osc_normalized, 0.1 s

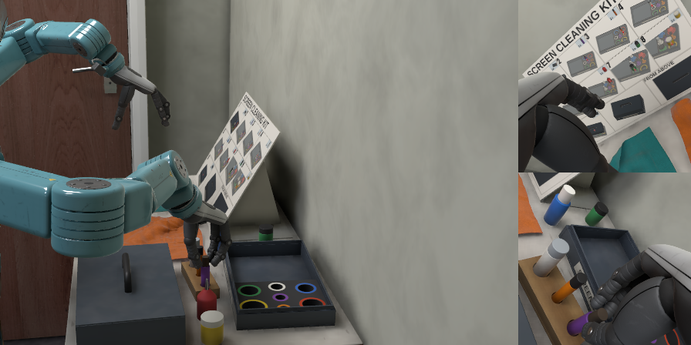R 514 -229 76, 0 0 -100, 95 33 0, 16, tips 15 29 124, 21 60 126, 4 60 126. L 504 200 231, 0 0 -100, -100 0 0, 96, tips 15 12 123, 21 -106 124, 4 -106 125. Base. Camera 113 -1360 665, 39 86 -33, 92 -40 3

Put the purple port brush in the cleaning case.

[0.000, 0.000, 0.000, 0.000, 0.000, 0.000, 0.83, 0.000, 0.000, 0.000, 0.000, 0.000, 0.000, 0.000, 0.000, 0.000, 0.000, 0.000, 0.000, 0.000, 0.000, 0.000, -1.00, 0.000, 0.000, 0.000, 0.000, 0.000, 0.000, 0.000, 0.000, 0.000, 0.000, 0.000, 0.000]
